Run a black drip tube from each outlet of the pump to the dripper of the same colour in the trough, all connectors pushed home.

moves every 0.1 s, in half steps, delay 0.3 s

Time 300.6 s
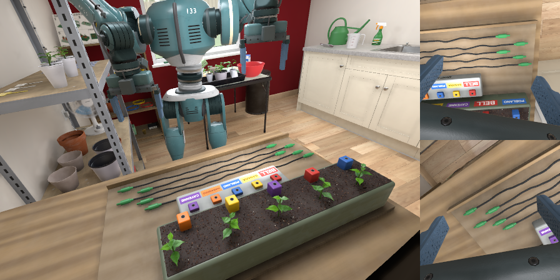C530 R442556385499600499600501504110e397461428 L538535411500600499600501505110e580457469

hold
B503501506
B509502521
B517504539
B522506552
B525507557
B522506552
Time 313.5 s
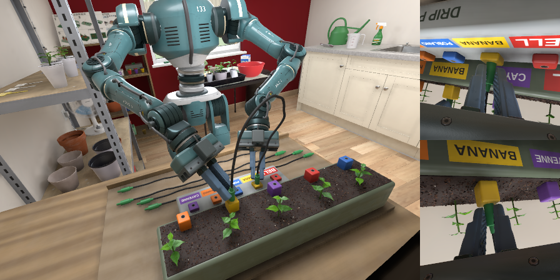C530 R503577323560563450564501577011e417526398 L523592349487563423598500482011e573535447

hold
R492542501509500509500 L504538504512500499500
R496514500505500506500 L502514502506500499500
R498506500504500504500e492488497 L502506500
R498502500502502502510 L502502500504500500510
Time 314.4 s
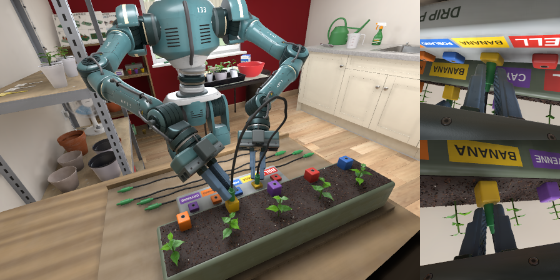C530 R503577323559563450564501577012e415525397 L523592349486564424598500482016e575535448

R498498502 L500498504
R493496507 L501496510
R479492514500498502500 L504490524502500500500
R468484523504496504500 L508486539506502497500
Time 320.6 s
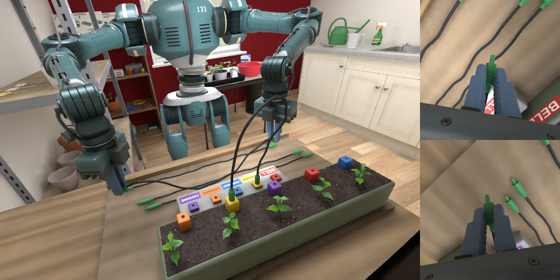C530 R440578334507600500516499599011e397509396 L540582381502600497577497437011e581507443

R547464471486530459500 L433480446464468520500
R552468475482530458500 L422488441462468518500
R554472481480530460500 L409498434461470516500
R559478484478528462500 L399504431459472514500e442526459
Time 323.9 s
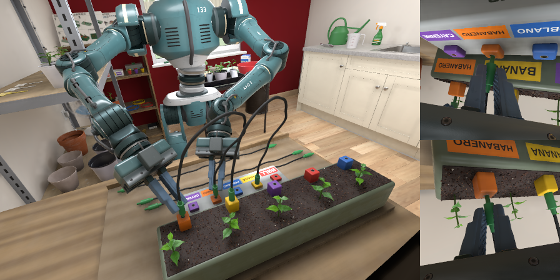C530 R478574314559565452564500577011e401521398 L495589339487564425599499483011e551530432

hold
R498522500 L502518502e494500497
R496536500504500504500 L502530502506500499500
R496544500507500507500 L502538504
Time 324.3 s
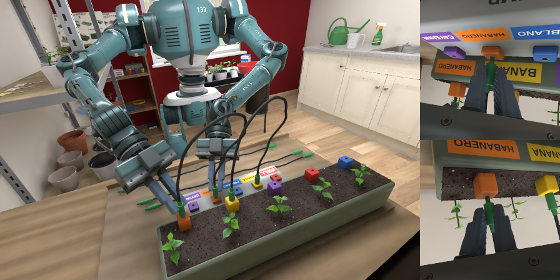C530 R478574314559564451564500577011e401522398 L495589339487564424599499483011e551530432

R494554501507500509500 L504544504510498497500
R494562501509500509500 L504552504512498497500
R492572501511500511500 L505558506
R492578501 L507562505514500499500
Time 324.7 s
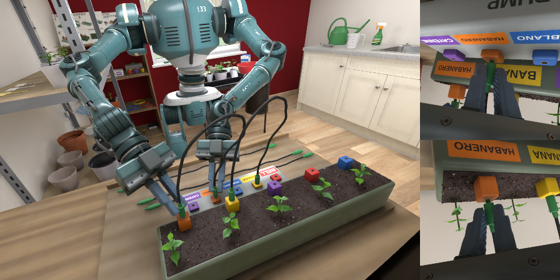C530 R478575314559564451564500577011e402523398 L495591339487563424599499483011e550530431

R490578503511500513500 L507562505516500498500
R490576501 L507564505
hold
hold
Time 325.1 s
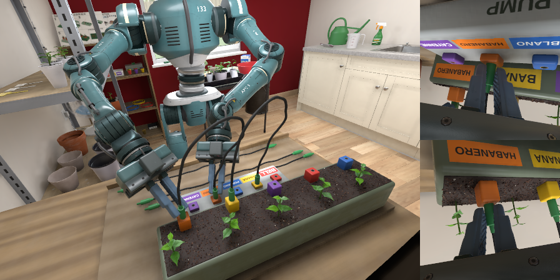C530 R478577314559564451564500577011e404525399 L495592339487563424599499483011e549531432

R494542501509500509500 L504536504510498497500
R498514500506500503500 L502512502506498499500
R500506500504500502500e490484497 L502504500504500500500
R500502500504500502510e502486496 L502502500502500500510
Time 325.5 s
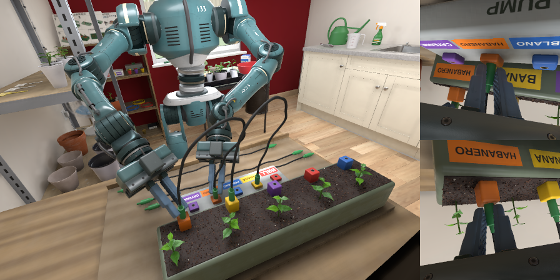C530 R478577314559563450564501577011e403525399 L495592339487563424599499483011e549531432

R500500500502500502509e504492498 L502500500502500500509
Re502496500
hold
hold
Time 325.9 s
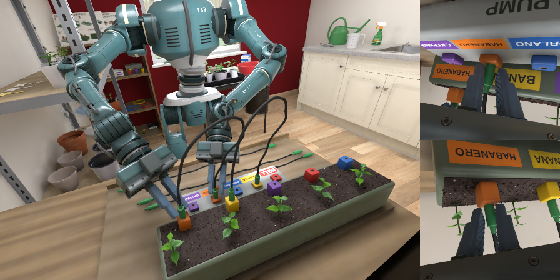C530 R478577314559564451564499577020e401523398 L495592339487564424599499483019e550532432

R496500502 L500500504
R493496507 L501498510
R481490516502500502500 L506492524502500500500
R468484525505498506500 L510484539506504499500e541480506
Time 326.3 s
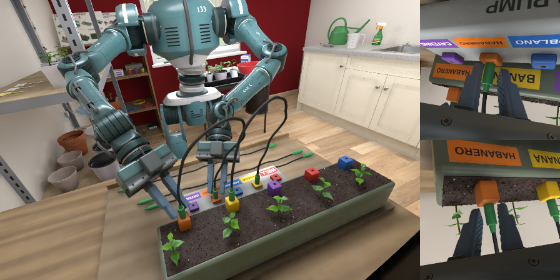C530 R478577314559565451564500577020e401522398 L495592339487565425599500483020e551531432

R451474537512490517500 L524474562518510496500
R440470546521482528500 L536470579533516493500
R442476546526478536500 L544474578543522488500
R450488541526474540500 L547482570547526485500
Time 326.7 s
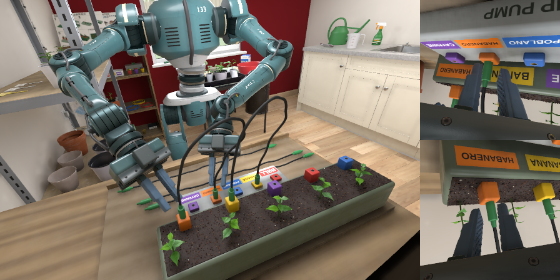C530 R473574318557567453563500578020e396520399 L496589345486567427598500481020e555529433

R458502540524470544500 L548492564549528483500
R460510544524468544500 L550496561546530481500
R460518548520468544500 L550500563544532480500
R462522548516468545500 L552502563544532478500
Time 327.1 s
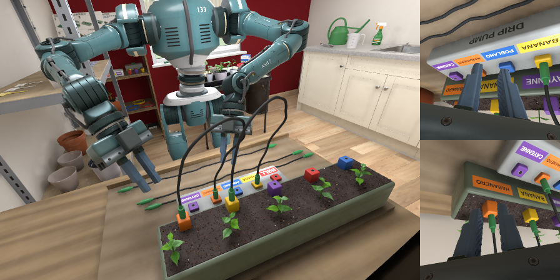C530 R461570328540589478547501588020e392510398 L507584362484588456593499463020e569513435

R463526550514468545500e527480491 L552504563542532474500e497474494
R463528550512468545500 L552506563540532472500
R461528550508468545500 L554506561537532470500
R463532550506468546500 L552508561537532468500
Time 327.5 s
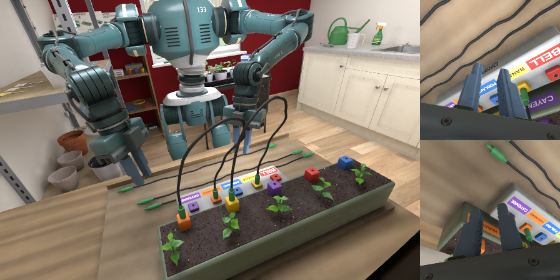C530 R452574338512599496525501597020e397507396 L517584375493599488582499443020e570508435

R463534550504468546500 L552512559533532465500
R461536552502466546500 L550516559531532463500
R459538552498466546500 L548520560529534463500
R457542552494466545500e516500496 L546524560527534463500
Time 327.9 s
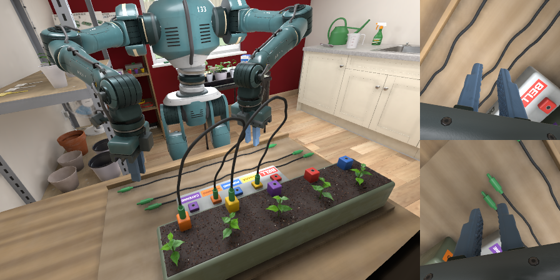C530 R445580347484599500505501600020e400505395 L527585386512599511569500427020e569506433

R459546550492468541500e512506499 L540530556523532464500
R460544546492470537500e514516499 L533534551519528464500
R465540537495478529500e514518499 L522532540513522471500
R474530525496484520500e508514499 L513526527508516481500e477514492
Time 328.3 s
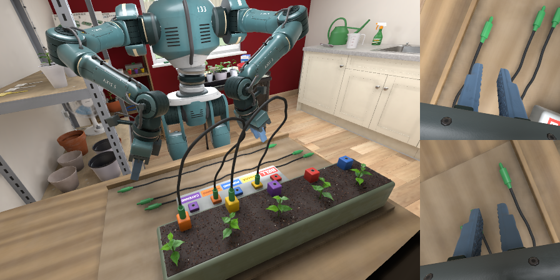C530 R437588358454588490480501598020e403506395 L537590399541588523549500413020e564506431

R487516511497492510500 L507516513503508492500e487502495
Le496498498
L500500500500500500500
hold
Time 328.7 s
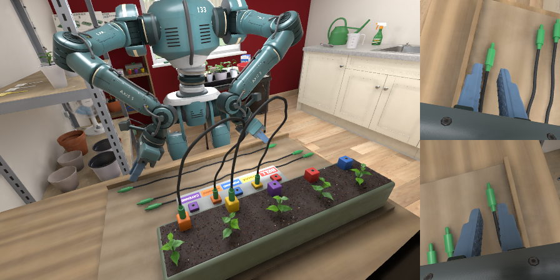C530 R430595364440577478466500594020e405509395 L541596406560577523536500407020e559510429

R498502500 L502502500
R488514497 L510514503
R477530492 L521528506
R471540487 L529536509
R471538487500498500500 L529536509
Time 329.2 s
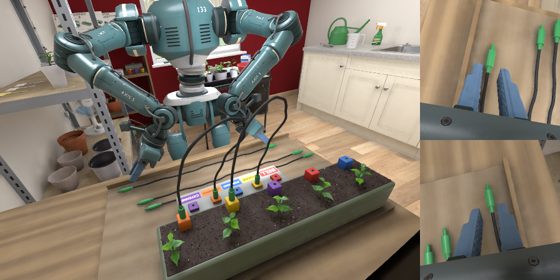C530 R430596364440577478466500594020e405509395 L541597406560577522535500406020e558510429

R479528492 L521528508
R487516495 L513516505
R494508499 L506508503
hold
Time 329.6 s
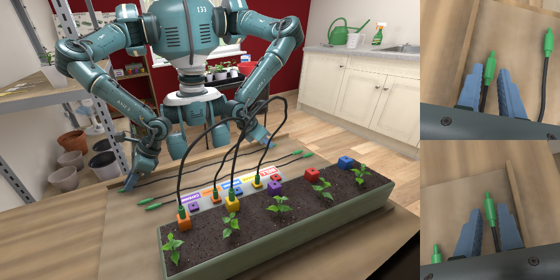C530 R424603362440577478465500594020e404513396 L547604408560577523535500406020e561513430

hold
R500502500500500500480 L500500498502500500480
hold
L500500500
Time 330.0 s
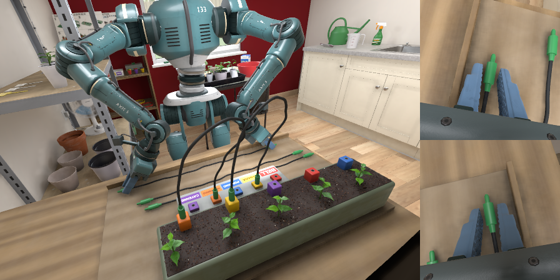C530 R423605362440577477465500594020e403514396 L548605409560577522535500406020e561515431

hold
hold
hold
R502490498505506491500 L501488492495498509500
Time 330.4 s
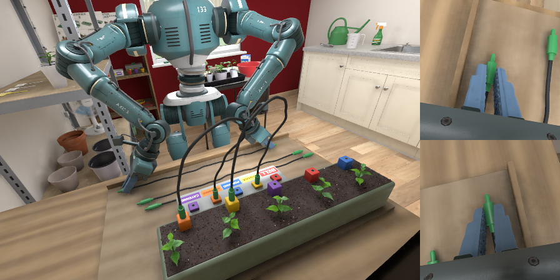C530 R423605361440577477465500594011e403514396 L548605409560577523535501406011e561515431

R507476493508512481500 L502474484492496517500
R513458485509520469500 L503458470487492529500
R518450480508526461500 L504448459484488538500
R526446475508528455500 L505442447482486542500
R528448473506530455500e459474512 L504442441480486542500e558464539
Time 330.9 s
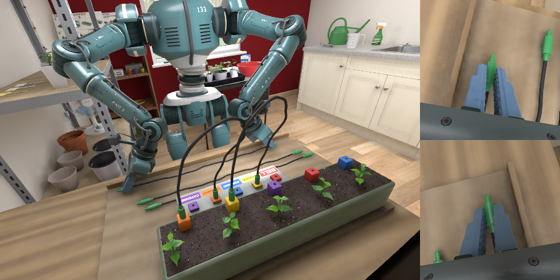C530 R424602361446583483470500595011e398511397 L548602406553582521537500407011e568510433

R531452471502532454500 L506444435478484542500e548470538
R533456471500534454500 L507446431478484542500
R537458470498534456500 L507446425476484541500
R539460468494536458500 L505448423476484539500
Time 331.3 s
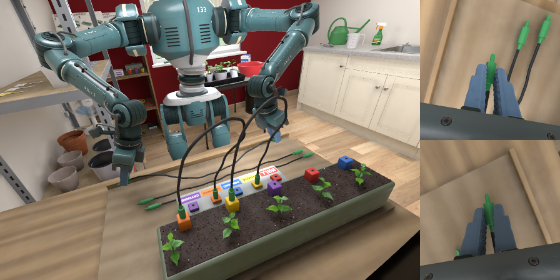C530 R428592356469595495488501599011e391507398 L549591397528595514545500411011e578504440

R543464468492536457500 L502450421473484537500
R547468469490534457500 L500452422473482537500
R553472471486534457500 L494454420471482537500
R560478474484534459500 L486458417468484539500e505514506
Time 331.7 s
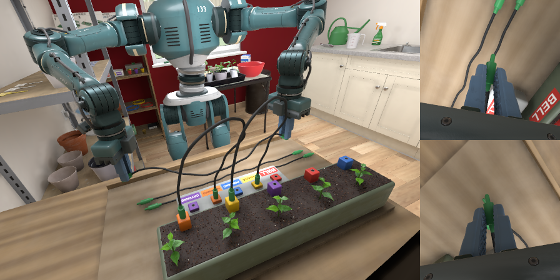C530 R436583350500600497514503599011e384505401 L551580382498600499555500417011e585502446

R570486475484532459500 L476462418465484537500
R580496478482530458500 L466466417463482538500
R592506479480528458500e512524497 L452474416461484538500
R600516478478526458500e525530492 L441484413463484536500
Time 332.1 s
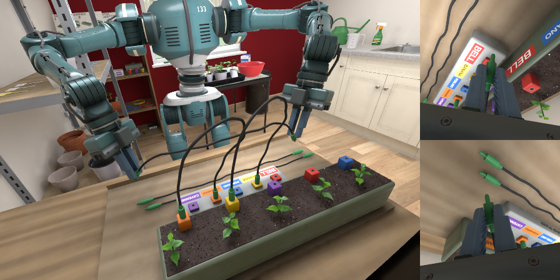C530 R447577344528595485539503592011e379507404 L550570365473593477565500424011e587504448

R602526472478520462500 L433500410468488527500
R589532465479516468500 L431518414478492518500
R563532466484510477500 L444528435489496509500
R538528476491504489500 L462528459
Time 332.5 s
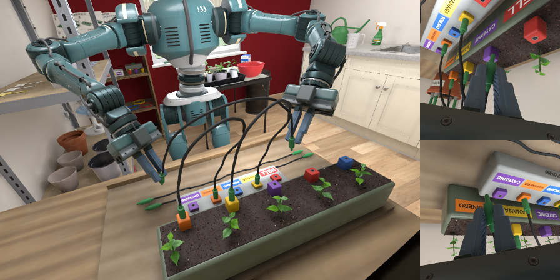C530 R466578339550579464558501582011e382512403 L541564347455574450574500433011e584512447

R519518486496502496500 L480520480
R509512493 L489514491500500500500
hold
hold
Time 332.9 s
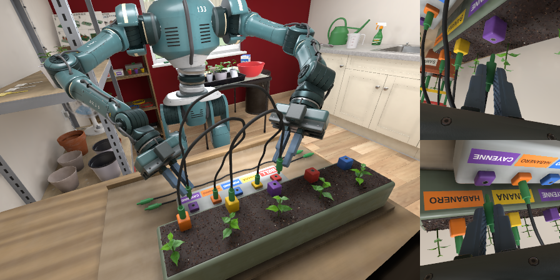C530 R479584333559565452564499577011e391522401 L530568333451564441577500436011e572520438

R500500500
hold
R500502500 L500502500
R498506502 L500510502
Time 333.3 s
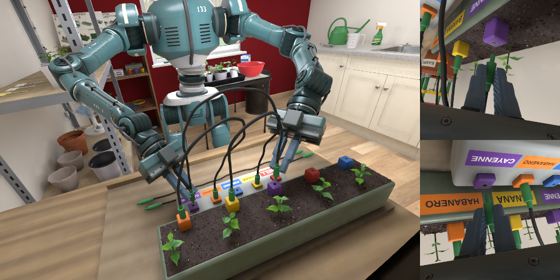C530 R481585332559565451564499577011e392523401 L529570332451564441577500436011e570521437

R496510504 L501516506
R496512504 L500518504
R498516502 L500516502
R498520500 L498518500
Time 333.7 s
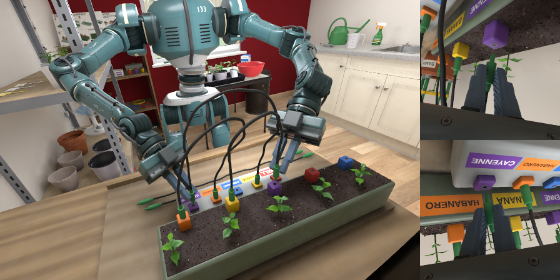C530 R481586332559565451564499577011e393523401 L529571332451564441577500436011e569521437

R498522500 L500522500
R498530500502500504500 L502530502504500498500
R496542500505500506500 L502542502506500495500e485506493
R494552501507500507500 L504554504507500493500
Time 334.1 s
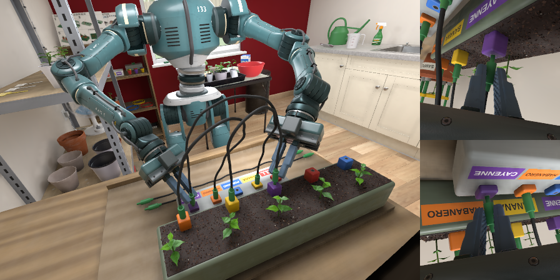C530 R480589332559564451564499577011e393525402 L529575333451564441577500436011e569523438

R492564501509500509500 L506564503511500493500
R492570501509502511500 L507572505513502493500
R490570501511502513500 L507576505515502491500
R490572501 L507572505
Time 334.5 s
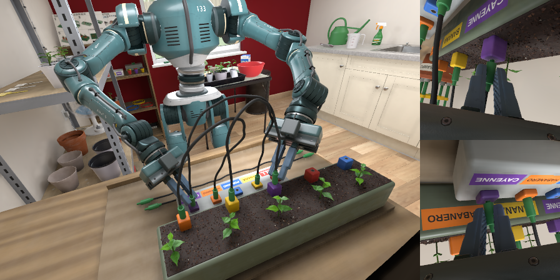C530 R480591332559564451564500577011e394526402 L529576333452563440577498436011e567524437

hold
hold
R494542501509502509500 L504542504510502497500
R498514500504502504500 L500516502506502499500
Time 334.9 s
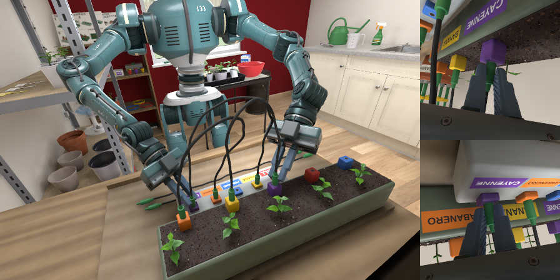C530 R480591332560563451564500577011e396526401 L529577333452564440577498436011e565525436

R500506500 L500506502506500499500
R500502500504500502510e502490496 L500504500504500498510
R500502500502500502509e504488496 L500502500502500500509
hold
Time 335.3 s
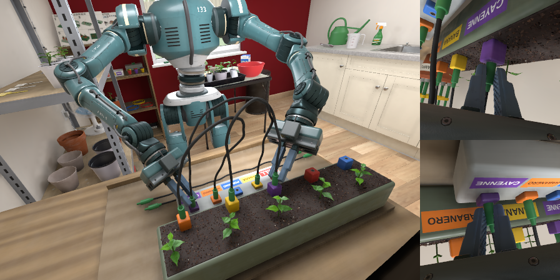C530 R480591332559564451564500577011e393527402 L529577333451564440577499436011e568525438

hold
hold
R498498502 L502500504
R494496505 L505498506
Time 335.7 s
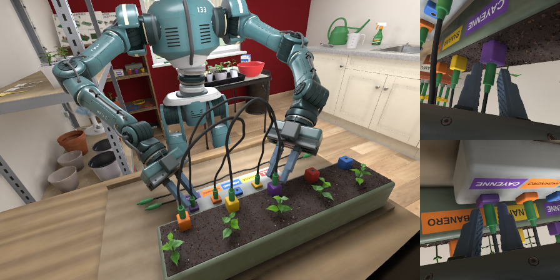C530 R480591332559564451564500577020e394526402 L529577333451564441577500436020e568525438

R483492514 L511494511
R474486523502498504500 L516490519502502498500
R457478534509492513500 L532484535507504493500e542470520
R448470543516486525500 L543476548515506489500
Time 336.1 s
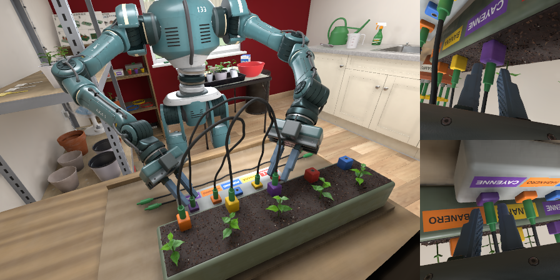C530 R479591333559565451564500577020e393525402 L529577333451564441577500436020e569524438

R450474541523480534500 L553474553522508482500
R463480532526476538500 L553476551530510473500
R474488521524472538500 L549488548533510469500
R481494516522470540500 L543500546535512466500
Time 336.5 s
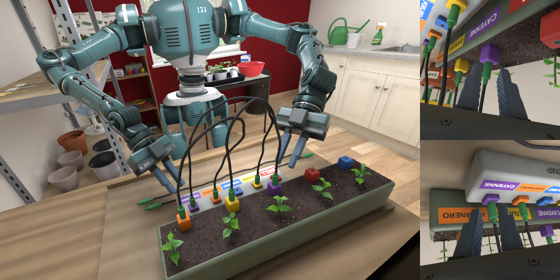C530 R470586340553575460559501581020e385518403 L536573341454571447575499434020e577519442

R487498511520468540500 L539510547533514467500
R491500509518468540500 L536514545531514467500
R490502505514468541500 L535522547531514465500e478476478
R490504505512468541500 L533524547531516465500e474478476
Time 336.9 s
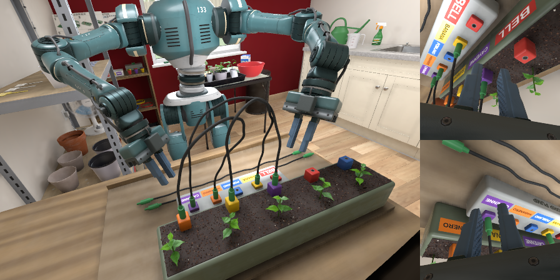C530 R465583345535592483541501591020e388510400 L546571351468590469569500428020e579509442

R492506503508468541500 L531526547529516463500
R494506503506468544500 L531528547527516463500
R494508501504468544500 L531530547525514463500
R494508499500468542500 L529530547525516463500
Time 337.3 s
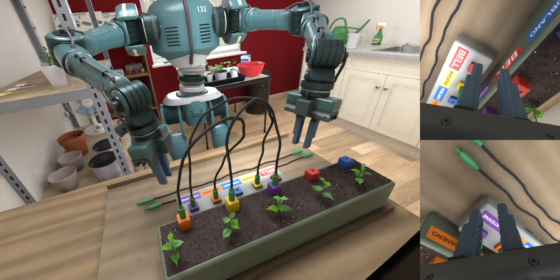C530 R463583346509600498519500598020e402507395 L553575361490599492561500420020e575504438

R494512499498466540500 L529534547524516461500
R492516499496466541500 L527536548522516460500
R490520499494468541500 L527540550520516460500
R488524497492468541500e555512509 L527542550520516460500e473512489
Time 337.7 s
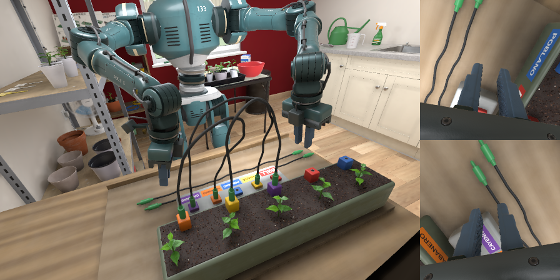C530 R461585346474597498492500600020e422507394 L560582372520597512550500413020e570504434

R485530495490468537500e547514510 L525542546519514464500
R483532494489470533500 L522542540515512468500
R485530495490476525500 L515536531510510477500
R492524497494484517500 L508526521506508483500e494528503
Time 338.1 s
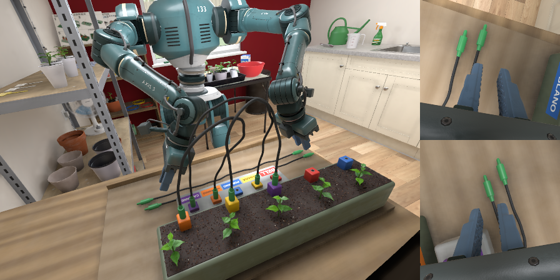C530 R459589346452587486472500596020e431509395 L565589381546587520541500409020e566506432

R496514498497492506500 L503512510e503524506
Le502514502
hold
hold
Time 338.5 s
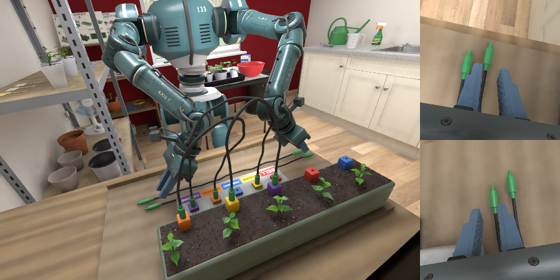C530 R457595345442577473457500590020e437514397 L568596387560577522535500406020e563512431

R488514499 L513514505500500498500
R476530496e482530502 L525530510
R469542493e482542504 L531540513
R471540493e484536506 L529538511
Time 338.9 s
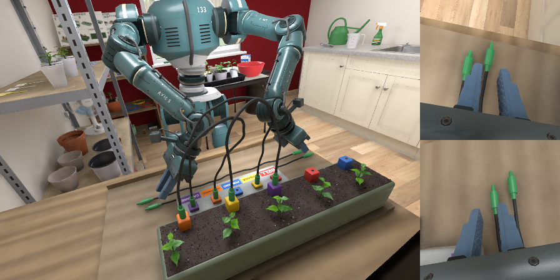C530 R457595344442577472457500590020e436514397 L568596387560577522535500406020e563512431

R481530494498500500500 L521530510
R489518495 L513518507
L506508501
R498502500
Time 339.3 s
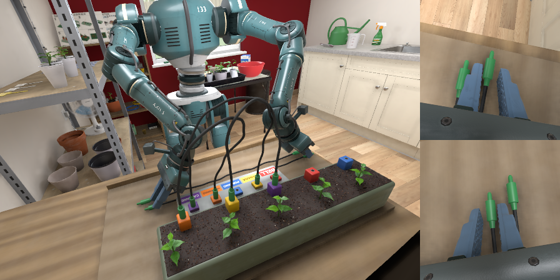C530 R451603343442577473457500590020e433520398 L574604390561576523535500406020e564516433

hold
hold
R500500500500500500480 L500500500500500500480
hold
hold
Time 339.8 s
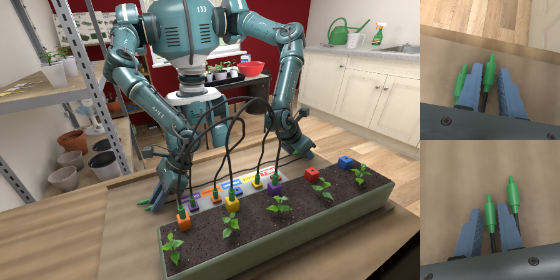C530 R450604343442576472457500590020e433522398 L575606390561576522535500406020e565518433

hold
hold
hold
R504490500503506492500 L500488498497496508500
